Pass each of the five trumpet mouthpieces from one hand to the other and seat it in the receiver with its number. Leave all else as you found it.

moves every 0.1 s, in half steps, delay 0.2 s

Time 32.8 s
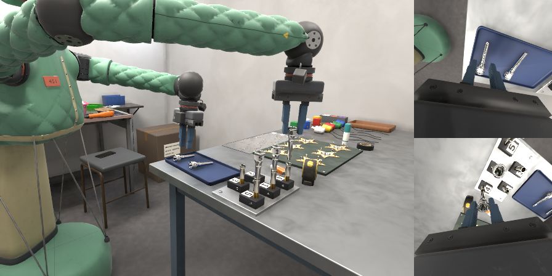C515 R559536401500600501400500509026e432470383 L486563455493599493569500428028e470517584

R499496501 L497500503
R499502501 L497516503
R497506500 L497534500
R497510500 L499540499
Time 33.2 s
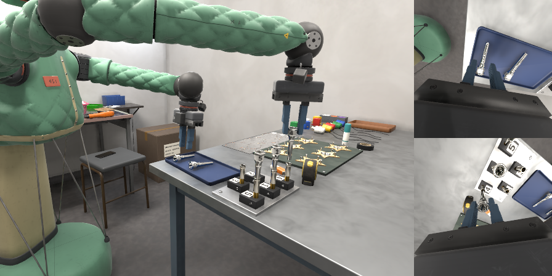C515 R559536401500600500400500509026e433470384 L486564455493599493570500428028e470517584

R497510503 L500536500
R497516503 L499524501
R497520503 L497510503500500500472
R497522503
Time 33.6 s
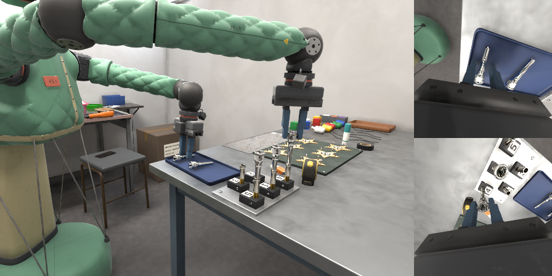C515 R559539401499600500400499509026e433472383 L486572455492599493569500428028e469521584

R497526503
R497520503
R497518503
R497510503
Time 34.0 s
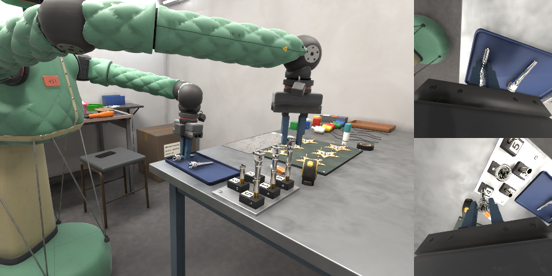C515 R559543400500600500400500509026e433474383 L486573455492599493569500428011e469522584

hold
L499498501
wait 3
R497500503500500500518 L500486500496498501500
R497496503 L500474500490498504500e500500508
Re520512528 L503462497486496505500
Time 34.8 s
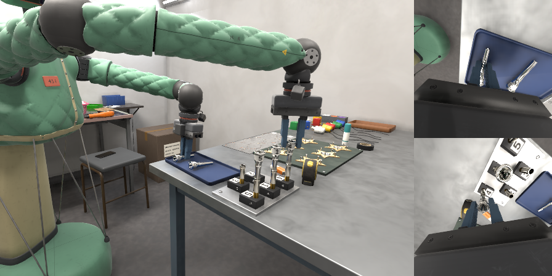C515 R559545400500600500400500509026e433475383 L486574455492599493569500428011e469522584

R497494503 L504456496481494506500
L507456493480492508500
R494490503 L512458489480492508500
R497478503 L516462485481494509500
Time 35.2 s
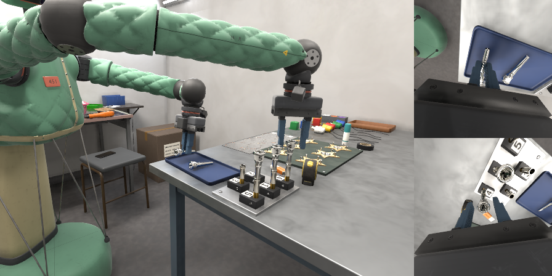C515 R560545400500600500400500509044e433474383 L487567454489598483572496430011e468522587

R497464503501500499500 L521464481481494509500
R491460505507500493500 L522468480480494508500
R480464510515500489500 L524470478480492508500
R451466518521500484500 L525472477480492508500
